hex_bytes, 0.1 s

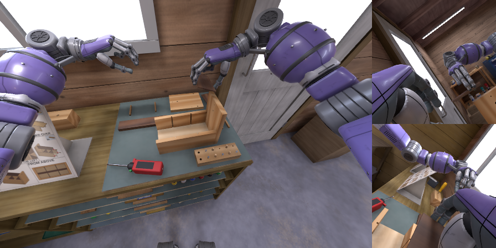R 70 240 402, -32 95 -5, -94 -32 -9, 67, tips 14 6 125, 24 88 125, 7 89 125, -10 42 56. L -189 193 437, 69 71 15, -69 71 -15, 25, tips 15 -27 124, 23 -67 125, 6 -67 125, -10 -40 66. Base. Head 0 49. Camera 500, 0 75 66, 100 0 0

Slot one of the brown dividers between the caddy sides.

7E691986977C7FF7DF7468008008008008008008008008008008008008077FC7FD800800800BC3800800800800800800800800800800800800800800800800800
